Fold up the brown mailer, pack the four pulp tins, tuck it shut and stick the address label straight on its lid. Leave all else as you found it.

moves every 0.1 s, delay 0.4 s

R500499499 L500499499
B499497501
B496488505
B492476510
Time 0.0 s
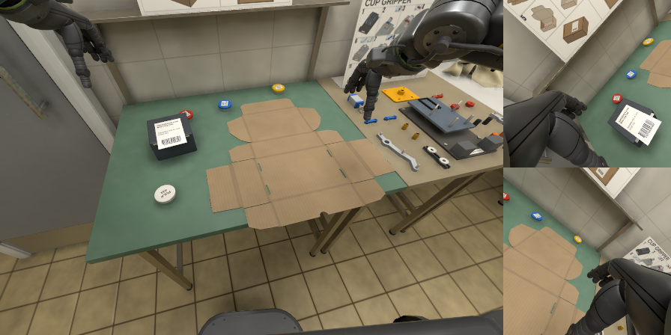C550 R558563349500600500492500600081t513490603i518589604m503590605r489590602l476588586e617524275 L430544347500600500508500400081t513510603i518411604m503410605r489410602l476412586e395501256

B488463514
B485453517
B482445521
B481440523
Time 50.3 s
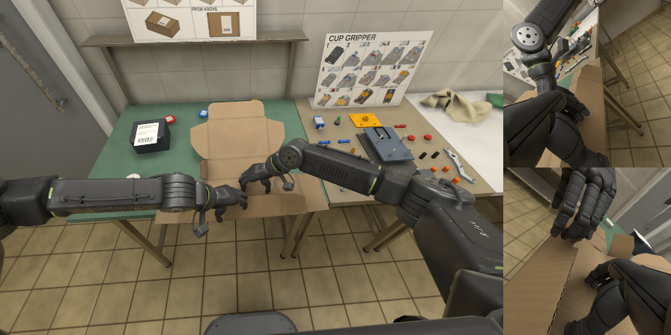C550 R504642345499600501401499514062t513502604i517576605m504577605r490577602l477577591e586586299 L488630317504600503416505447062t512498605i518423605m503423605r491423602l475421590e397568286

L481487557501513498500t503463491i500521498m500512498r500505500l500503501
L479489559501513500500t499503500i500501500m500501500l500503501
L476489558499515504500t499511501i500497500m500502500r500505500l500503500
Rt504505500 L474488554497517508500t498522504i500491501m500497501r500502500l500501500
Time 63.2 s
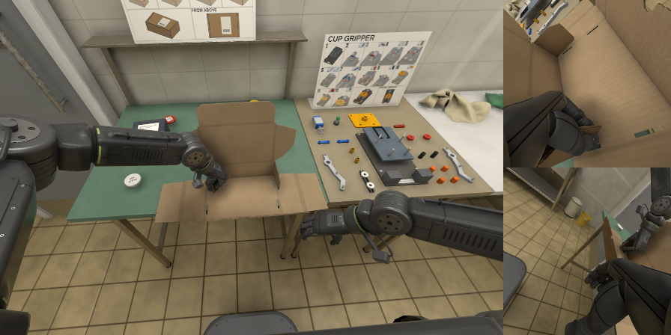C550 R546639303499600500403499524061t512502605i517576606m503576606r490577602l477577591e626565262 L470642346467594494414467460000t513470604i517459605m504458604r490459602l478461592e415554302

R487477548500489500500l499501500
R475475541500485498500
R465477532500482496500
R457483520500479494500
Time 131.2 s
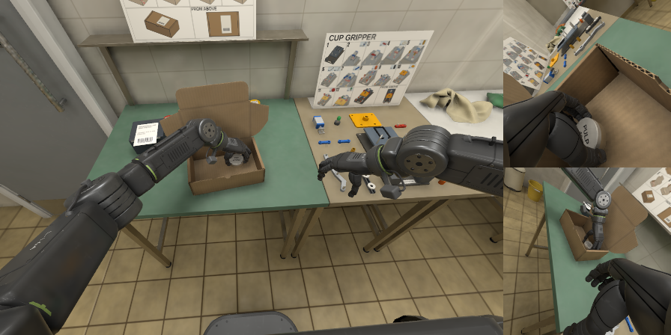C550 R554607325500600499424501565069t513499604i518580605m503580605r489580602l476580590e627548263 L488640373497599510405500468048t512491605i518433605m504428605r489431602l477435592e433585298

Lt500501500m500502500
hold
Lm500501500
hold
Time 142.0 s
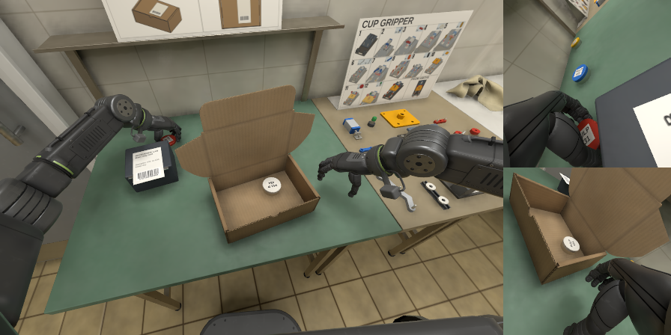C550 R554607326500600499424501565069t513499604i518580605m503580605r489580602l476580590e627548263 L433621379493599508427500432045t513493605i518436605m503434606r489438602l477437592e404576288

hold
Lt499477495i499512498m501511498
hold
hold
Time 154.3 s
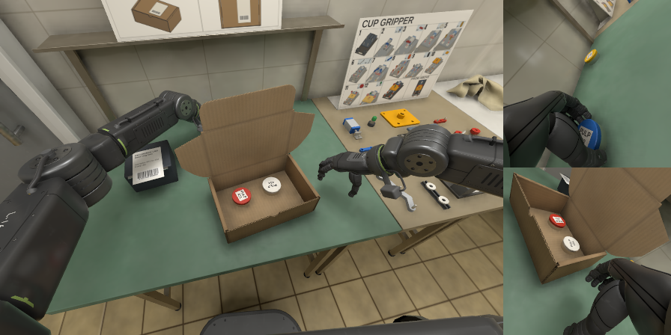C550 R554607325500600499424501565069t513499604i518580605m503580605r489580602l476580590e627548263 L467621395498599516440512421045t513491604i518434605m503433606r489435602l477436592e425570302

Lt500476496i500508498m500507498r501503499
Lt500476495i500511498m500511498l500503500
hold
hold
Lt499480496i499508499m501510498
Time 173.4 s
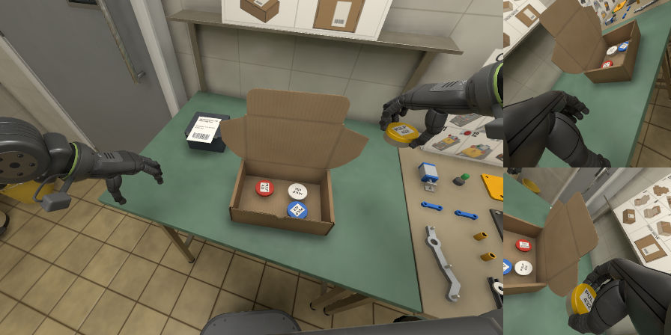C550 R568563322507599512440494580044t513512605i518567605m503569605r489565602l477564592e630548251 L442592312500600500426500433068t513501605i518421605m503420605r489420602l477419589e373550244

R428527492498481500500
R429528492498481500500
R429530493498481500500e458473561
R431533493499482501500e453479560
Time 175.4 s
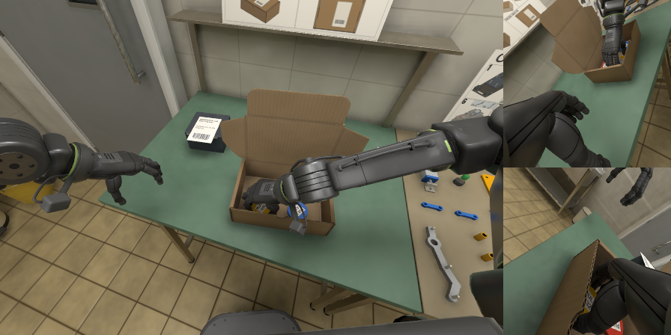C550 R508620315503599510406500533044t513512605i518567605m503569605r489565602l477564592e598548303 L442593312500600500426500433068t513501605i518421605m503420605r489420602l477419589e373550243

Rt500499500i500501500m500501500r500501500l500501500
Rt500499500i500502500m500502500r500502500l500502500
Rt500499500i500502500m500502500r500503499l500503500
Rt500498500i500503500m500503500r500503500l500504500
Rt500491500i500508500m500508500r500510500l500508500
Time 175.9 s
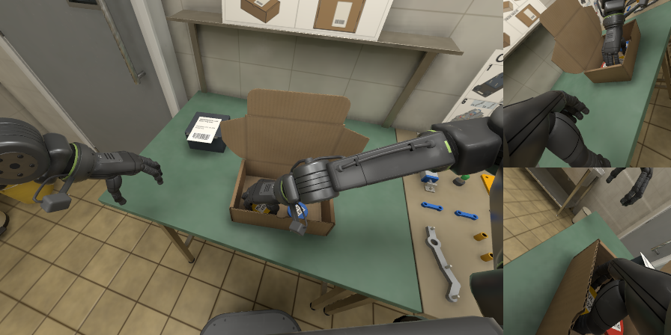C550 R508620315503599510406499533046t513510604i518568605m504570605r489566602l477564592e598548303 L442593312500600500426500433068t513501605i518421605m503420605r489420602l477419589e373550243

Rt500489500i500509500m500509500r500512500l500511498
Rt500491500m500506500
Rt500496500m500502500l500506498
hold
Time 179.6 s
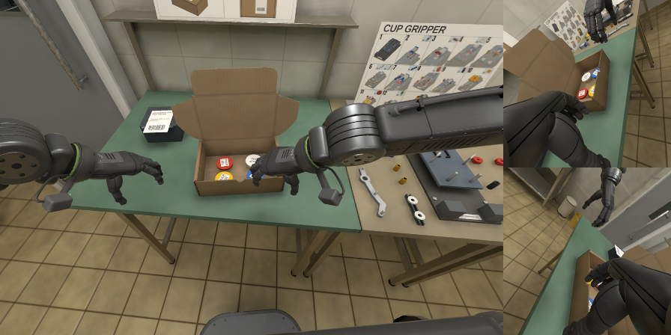C550 R514591314503599510406499534068t513499605i518579605m503580605r489580602l477580590e606530294 L442593313500600500426500433068t513501605i518421605m503420605r489420602l477419589e373550245

hold
hold
hold
R508495506499506504500t500503500i500497500m500497500r500496500l500497501 L506506503500494496500t500497500i499504500m500503500r500502500
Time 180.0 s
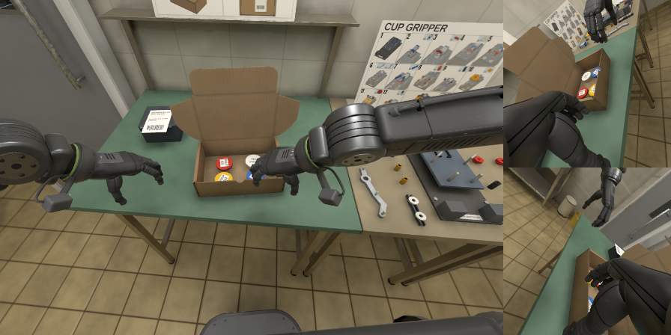C550 R514592314503599510406500534068t513499605i518579605m503580605r489580602l477580590e607530291 L442593312500600500426500433068t513501605i518421605m503420605r489420602l477419589e373550243

R517489511498513508500t500508500i500492500m500491500r500490500l500492502 L510511505501488492500t500491500i499510500m500509500r500508500l500505502
R524485517498518512500t499511500i500489500m500488500r500487500l500489502 L510511508501483489500t500488500i500513500m500512500r500511500l500508502
R526485519497521513500t499511500i500489500m500488500r500488500l500488501 L507507509501481488500t500489500i500513500m500512500r500511500l500509502
R527486521497521514500t500510500i500489500m500489500l500495500 L500499510501480487500t500489500i500507500m500511500r500511500l500511501
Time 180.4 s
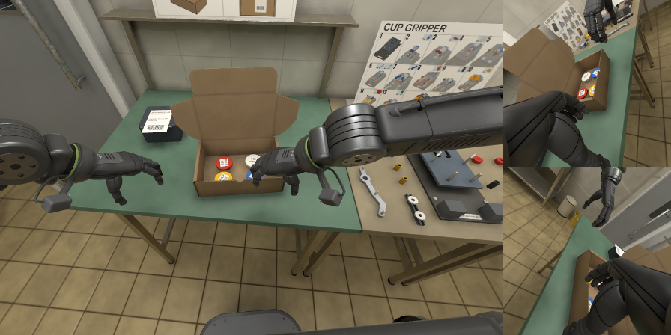C550 R514592314503599510406500534068t513499605i518579605m503580605r489580602l477580590e607530292 L442593312500600500426500433068t513501605i518421605m503420605r489420602l477419589e373550243

R526488521497521513500t500509500i500495500m500495500r500495500l500496500 L494492511501480487500t500497500i500505500m500505500r500505500l500505500
R526490522497521513500t500503500i500495500m500495500r500496500l500497500 L488486512501480487500t500497500i500503500m500504500r500505500l500505500
R525491522497521513500t500503500m500498500 L485481513501481487500t500497500l500504500
R525494522497521513500t500503499i500497499 L484480515501480487500t500500499i500501500
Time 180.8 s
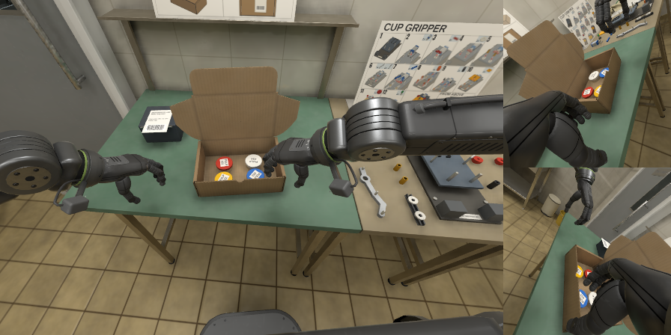C550 R519588318494600508413491548048t513509605i518569605m504569605r489568602l477569592e614533285 L445596314510600501437507422046t513490605i518433605m503431606r489430603l477427592e373551243

R525496522497521513500t501512498i500493499m500496499 L486480518501480487500t501491498i500505499m500504499
R525500523497522513500t500501500i499500500m500499500 L489482521501480488500t500498500i500501500m500501500
R524502524498522514500i500502501 L493484523501480488500t500493499i500503499m500502499
R524504525498522514500 L497487526501480488500t499502501i500498501m500499500
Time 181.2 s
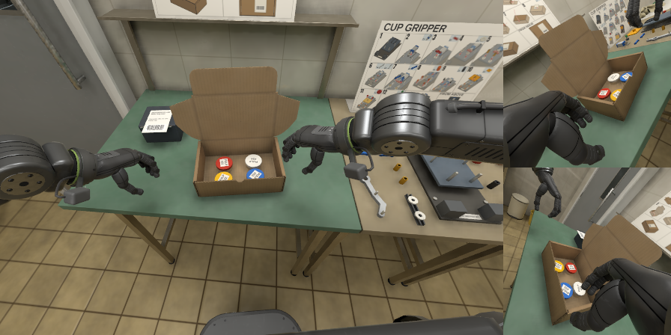C550 R527585325481598507428482567034t513515605i518562606m504562605r489562602l477564592e620538277 L443593318523597505457515411035t513485605i518438605m503438606r489437603l477434592e372551239

R523506525498521514500m500501500 L499488528502480487500
R521506525497521513500 L501489529502480487500t500503501
R518505525497521513500 L503490530502480487500
R514502526497521513500 L504492531501480487500
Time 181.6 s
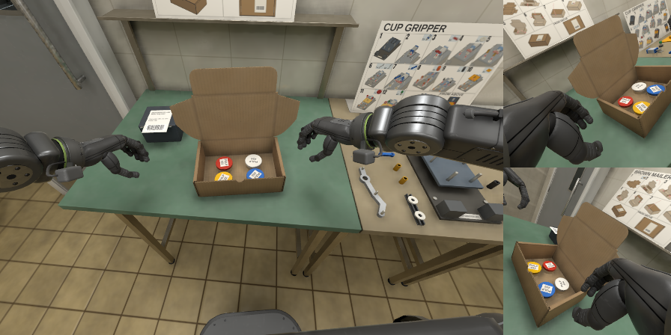C550 R534584333469595509449475582027t513520604i517559605m504560605r489562602l477564592e624543271 L439587325534593512479520404027t513480604i518441605m503440605r489438603l477436592e372551238

R511501526497521513500 L505492532501480487500
R507498526497521514500e494499512 L505493533501480487500
R504495526497522514500 L506493533502480487500e508503530
R501492527498522514500 L506493533502480487500
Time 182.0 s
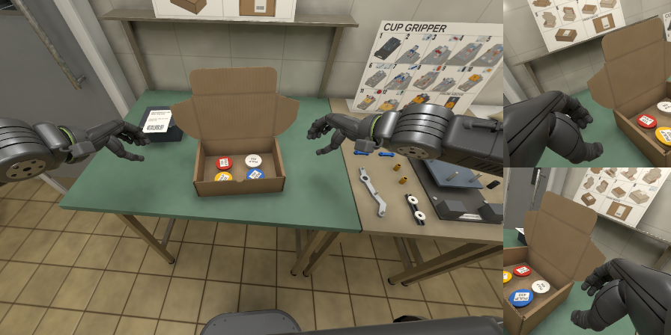C550 R540586341458590514473472592031t513518605i518561606m504561605r489562602l477564592e625546268 L439583335543588522503522403030t513482605i518439606m503439605r489438603l477436592e373551244

R498490527498522513500 L507492532502480488500
R496489527498521513500 L507493532501480488500
R494486527497521513500 L507493531501481488500
R492485527497521514500 L505495522501486491500
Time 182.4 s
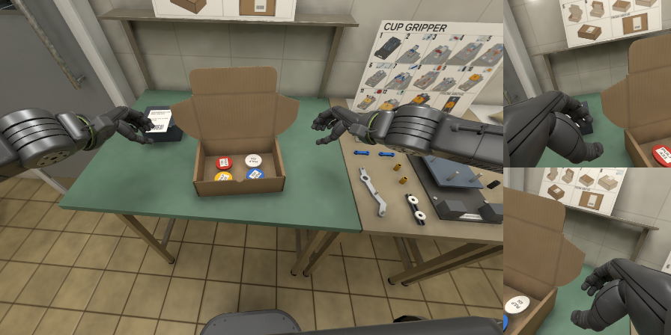C550 R543585350449583522498474597031t513518605i518561606m504561605r489562602l477564592e624546271 L441581345550581532527521406030t513482605i518439606m503439605r489438603l477436592e375553252

R490484525497520513500 L502496512501491495500
R492488518499515510500
L500499500
R498496503500504502500
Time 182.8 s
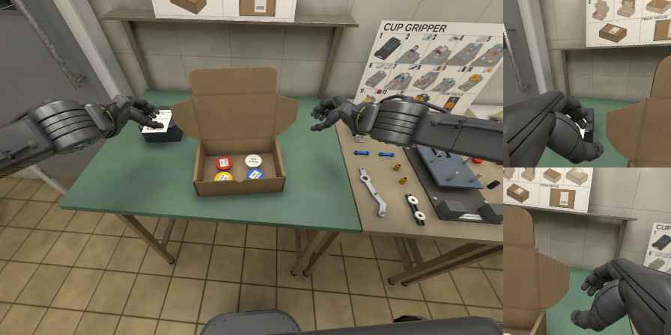C550 R542582359444577531524479595031t513518605i518561606m504561605r489562602l477564592e621545278 L443579356552574544549516414030t513482605i518439606m503439605r489438603l477436592e379554263

hold
hold
hold
R497502501502495504500 L502502501503505496500
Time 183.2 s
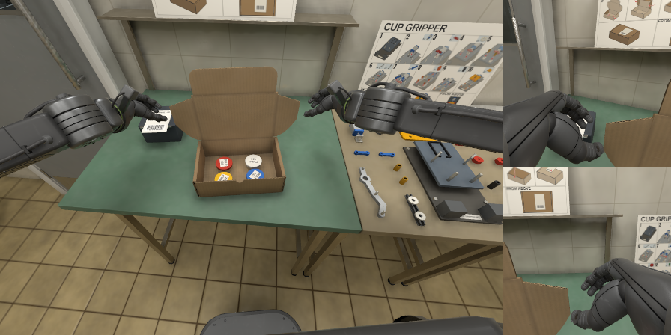C550 R539578366442571540543485589031t513518605i518561606m504561605r489562602l477564592e616545284 L444578359552571548556514418030t513482605i518439606m503439605r489438603l477436592e380555266

R495504503504490507500 L505505503505510493500
R493507504506486510500 L507507505507514490500
R493508504506484512500 L508508505508516489500
R492508504507483513500 L508507505508516489500
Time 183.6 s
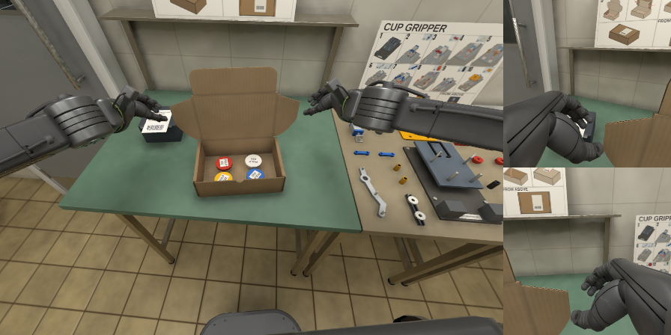C550 R539578366442571540544485589031t513518605i518561606m504561605r489562602l477564592e616545285 L444578360552571548556515418030t513482605i518439606m503439605r489438603l477436592e380555266

R491508504506484513500t500501500i500498500r500498500l500498500 L509508505508516489500t500498500i500502500m500502500r500503500l500502500
R487510504505488509500t500506499i500495499m500499500l500497500 L512510506506512491500t500494499i500504499m500501500l500503500
R484512505503493506500t500502500i500498500m500498500l500499500 L515511507t500498500i500502500m500501500l500501500
R486509504l500499500 L513509505l500501500
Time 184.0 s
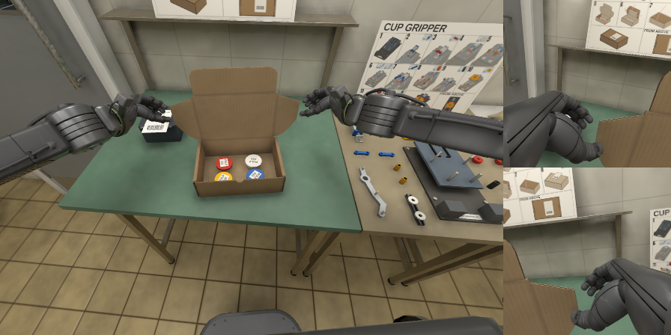C550 R536580368430562535532484593031t513518605i518561606m504561605r489562602l477564592e617548283 L446580361565562544545515412030t513482605i518439606m503439605r489438603l477436592e380558264

R491506502i500501500 L509505503
hold
Rt500503500i500496500m500497500r500498500l500497500 Lt500498500i500504500m500502500r500504500l500502500
R500499498t500505500i500495500m500495500r500495500l500495500 Lt500495500i500506500m500505500r500506500l500504500
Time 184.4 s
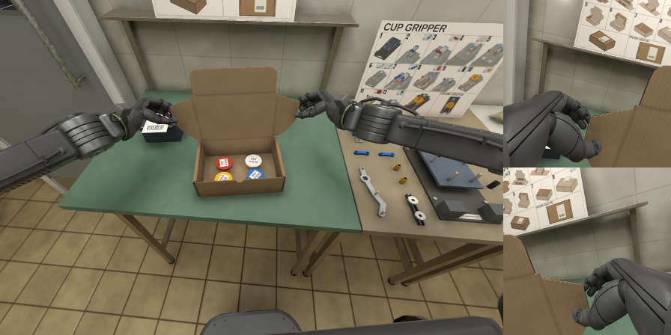C550 R532583369420553528522483596026t513521604i518558605m504560605r489560602l477562592e617553284 L451583363575553539535517408025t513479604i518442605m503441605r489441603l477438592e380561264

Rt500505500i500495500m500495500l500495500 Li500506500r500506500l500505500
Rt500505500i500494500m500495500r500495500l500495500 Lt500495500i500507500m500505500r500506500l500505500
Rt500505500i500494500m500495500r500495500l500494500 Lt500496500i500507500m500505500r500506500l500505500
Ri500494500m500495500l500494500 Lt500496500i500507499m500505500r500506500l500505500
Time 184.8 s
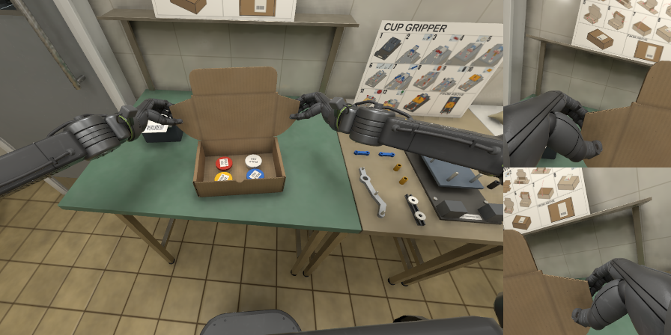C550 R530584370419552528522482596024t513521605i518557606m504558605r489559602l476560592e615555285 L452584364576553539535517408024t513479605i518443606m503441605r489443603l477439592e381562266

Rt500505500i500494500m500495500r500495500l501494500 Lt500495500i500507499m500505500r500506499l500505500
Rt500505500i500494500m500495500r500495500l501494500 Lt500495500i500506500m500505500r500506499l500505500
Rt500505500i500494500m500495500r500495500l500494500 Lt500495500m500505500r500505500l500505500
Rt500505500m500495500r500495500l500495500 Lt500498500m500505500r500501500l500505500
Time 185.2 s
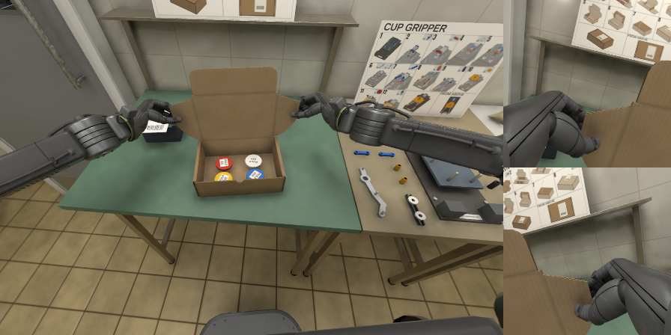C550 R530584370419552528522482596011t513527605i518550606m504551605r489552602l476553592e616555285 L452584364576553539535517408011t513473605i518451606m503448605r489450603l477446592e381563266

Rt501508498i499493498m500498499r500493500l500495500 Lt500500499i500501499m500505500l500505500
Rt503526487i498485493m500495496r500493500l500495500 Lt501488496i499507498m501501499r501503499l500507500
Rt506540474i497477488m500491494 Lt503471486i498516493m501505496r501504498
Rt507543468i497476485m501490493r502492496 Lt506459474i498523488m501509494r501506497
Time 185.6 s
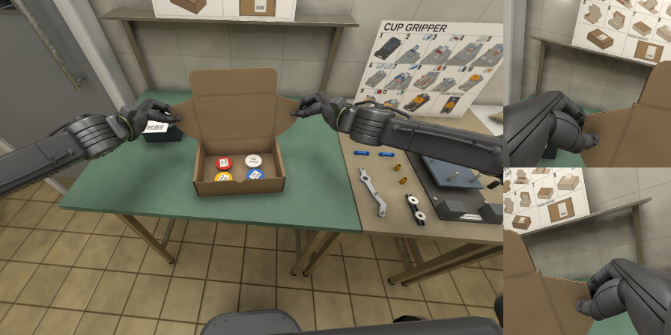C550 R530584370419552528522482596002t513531605i518545606m504545606r489547602l477546592e616555285 L452584364575553539535517408003t513470605i518456606m503454605r489455603l477452592e381562266

R500499499500501500500t507541469i497475485m501489494r502490495 L500500498500499500500t507458470i497526484m501511493r501506497
R500500496501507501500t507540470i497474485 L501500495501493499500
R500500493502514503500t506540471r502491495 L501500492502486497500t507460471i497527484l500501500
R499500489503519505500r503490495 L502500490504481496500m503510495
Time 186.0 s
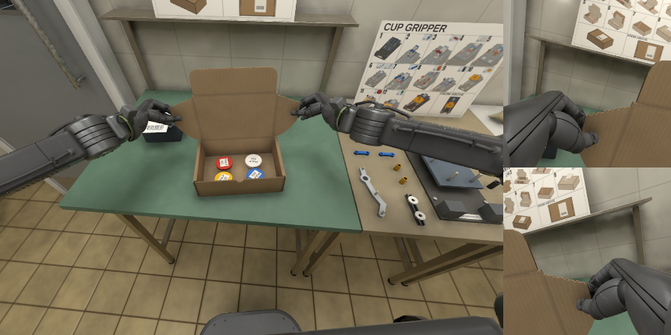C550 R530584370419552528522483596000t513534604i518543606m502544604r488543604l476541592e616555285 L452584364576553539535517408000t513467604i518457606m504456604r490456602l477459592e381563266

R498500488503522506500 L503500489504478495500e506524500
R497500486504523506500 L505500487505477494500e508523503
R495500485504523506500e489516510 L507500485505477494500
R492500483504523506500 L510500483506477495500
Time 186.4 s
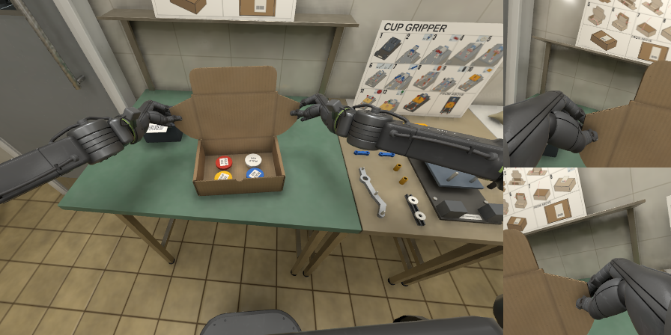C550 R530584369421551534529482594000t514534604i518543606m507543604r488542603l476540592e616557285 L452584363573551545542517411000t513466604i518457606m501457604r490457602l477460592e381565265

R490499481504522506500 L512500483506477495500
R488499483504519505500e480525516 L514500484505480496500
R487499485504515505500e478526515 L515499487504484496500
R473496485505508504500e469552509 L517498489504488497500t506461472i497529483m502510494e524529513
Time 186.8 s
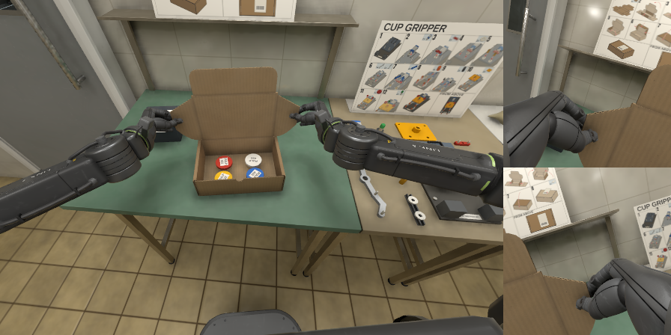C550 R529584365431544557554480582000t513534604i518543606m507543604r488542603l476540592e613564287 L454584359561545566565519427000t513466604i518457606m502457604r490457602l477460592e384573266

R473495487504507504500e457588490 L517499490504490498500e529541507
R483499489503510503500e441615469 L522498491504491498500e551571496
R489503491502515503500t504541469i497472483m497489494r501498500e420620456 L524499493504489498500t504462473i497530482m498509496e581596484
R488505492502517503500e405603453 L527501494503486497500e603599477
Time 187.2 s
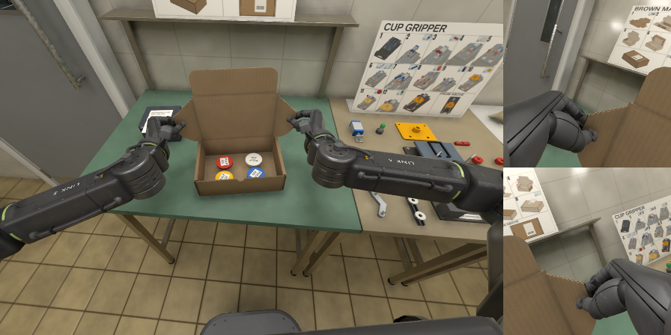C550 R526583361440539570569480570000t514534604i518544606m507543604r489538601l476540592e607572291 L457584356548540578579519442000t513465603i518456606m503457604r490458601l477460592e390581270

R486506494501514502500t504541470i497472484m497489495e416571464 L521503495502487498500t504460471i497529484m497510495e592574478
R488504496t503538474i498473486e444539477 L514504497t503463475i498528485e561541485
R494502498500501501500t500519491i499487495m498494498e476516487 L505503498500499499500t500482492i499514495m500505498e527518489
R501501500500495500500t499500500i499500500m499500500r500500499e498506490 L498501499500505499500t500501500i500503499m505500500e504507490
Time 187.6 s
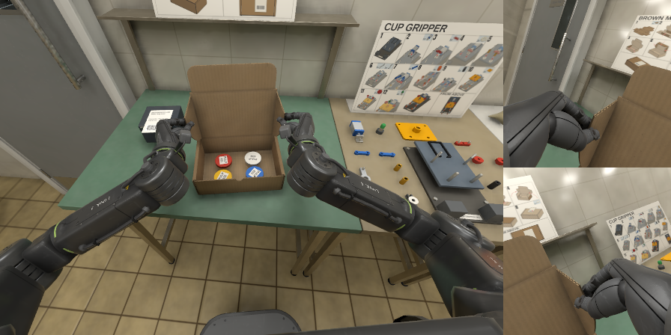C550 R521582358447535577576480562000t516534604i518545606m507544604r490535600l476540592e594598285 L463583354541536584584521450000t517466604i518454607m506456604r491462599l477460592e401597270

R507500501500492500500t499499500i500501500m500501500r500501500l500501500e510502490 L492500499499508499500t499502500i501502499m505499500r500499500l500499500
R511500501500490500500t499500500i500499500m501500500r500500499e516501489 L488499499499509500500i501502500r500501500l500499500e486500487
R513499501499490499500t499500500i500500499m500501500r500501500e520497491 L486499500499509501500t499500500r500499500e482498488
R513499502499490499500t499499500i500501500m500501500r500502500l500502500 L486499500499509501500t500501500i499500500m501498500r500498500l500498500
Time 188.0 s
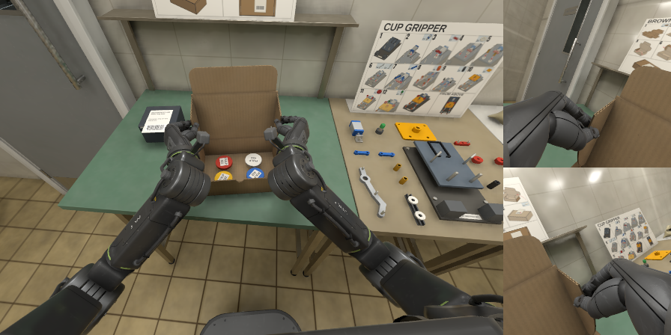C550 R519584357455535582582480553000t517534604i518546607m507545604r490535600l476540592e573615276 L465584353532535588589520460000t517464603i517451607m502456605r491462600l477460592e424615265

R513499503498490499500t498493499i500510499m501508500r499509501l499512501 L486499501499509501500t499508500i499492498m500491500r499486502l500491500
R513499503498490499500t496493499i500510498m500506500r498515502l500511500 L486499501498510501500t497509500i500490498m500494500l499487500
R519498493498488498500t497494500i500507499m498507501r500518501l500510500 L482498490497512502500t497507500i500492498m499493500r500489502l500490500
R527498478497485497500t498498501i500502500m498504501r501514500l501505499 L476498474496515502500i500498499m498496500r500496501l499492500
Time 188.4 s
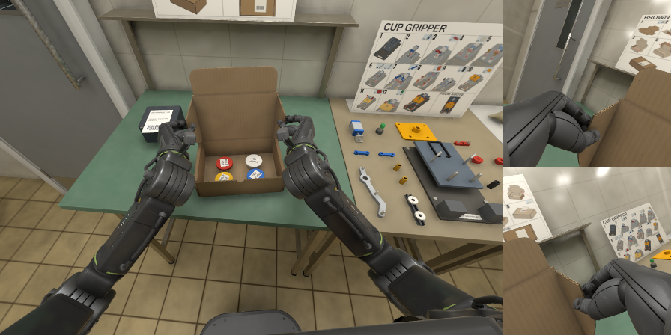C550 R522584358448536577577481561002t517532605i517547607m507546604r490537600l476541592e577616273 L462584353540536584585519451001t517467604i518451607m506455604r490461600l477459592e420615261

R530497479494484497500t499494501i500505501m498508501r501510500l501509499 L473497475494516502500t498506500i500497500m499492500r500493500l500491500
R527497492491485498500t499498500i500501500m498504500r500502500l501505500e552465493 L474497489491515500500t499503501i500500501m498496501r500496500l500494500e450464485
R523497511488487499500t499493500i500506500m498507500r500504501l500508500e540462508 L476497508488513499500t499508501i500494501m499492501r500491500l500491500e460462502
R521498523487489500500t499499500i500501500m499501500r500500501l500501500e531462515 L476498520487511498500t499502500i500499500m499499500r500497500l500498500e468462511
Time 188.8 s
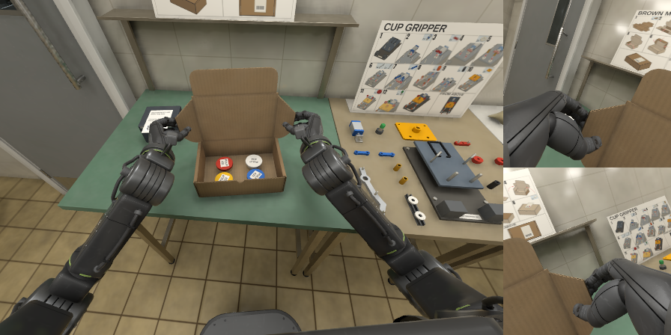C550 R527584358440538570569481570017t514525604i518555605m506554605r489553602l476552592e586613271 L457584352549539578579519442018t514475604i517443605m506447605r490448602l477448592e412613258

R521498527486489500500t500495500i500505500m499505500r500504500l500506500e524464517 L476497524486511498500t500506500i500494500m500494500r500493500l500493500
R521497526486490500500t500493500i500506500m500505500r500506500l500507500e520466517 L476496522486511498500t500506500i500495500r500494500l500494500
R517496519489492500500m500504500 L481496516489508498500m500496500
R511496511 L487497509494505499500t500503500
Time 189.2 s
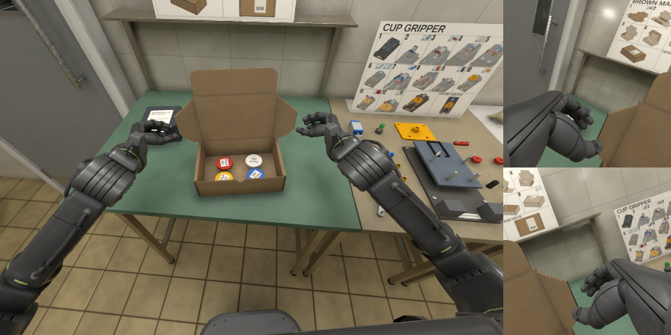C550 R535584356431546555556487581027t513521605i518559606m504561605r490559602l477560592e602603268 L449584350560546565568513428028t513481605i517440606m504439606r490441602l477439592e397603252

hold
hold
L500499499
hold
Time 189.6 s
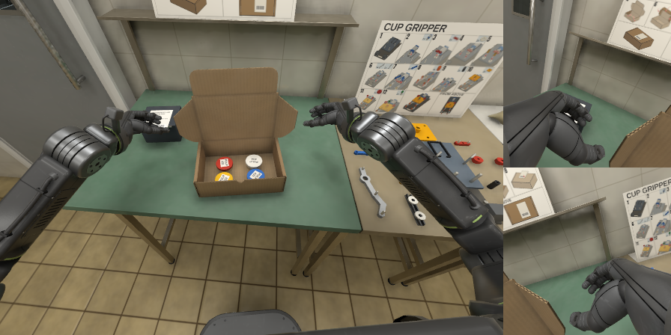C550 R541584363426553541548499588039t513514605i518565606m504565605r490565602l477567592e609593273 L443584356568553552560501420039t513486605i517435606m504435605r490435602l477432592e389592256

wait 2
R496500505500498500500t500498500i500502500m500502500r500502500l500502500 L505499505500502500500t500502500i500497500m500498500r500498500l500498500
R491499511500496500500 L510499511500504500500
R481499516500494500500m500502500r500502500 L519499517500505500500t500502500
R473499518500493500500 L525500520500507500500
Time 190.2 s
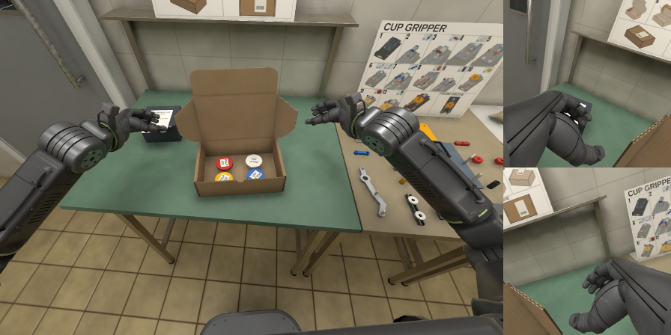C550 R541583364425553540547500588040t513513605i518565606m504565605r490566602l477567592e610591274 L442583356568553550559500419039t513487605i517435606m504435605r490434602l477432592e388590256

R472499511501489500500 L528500515500512500500
R475499504501485500500 L527499507500518500500
R480499497501482500500 L523498501500522500500
R483499495500480500500 L521498498500524500500
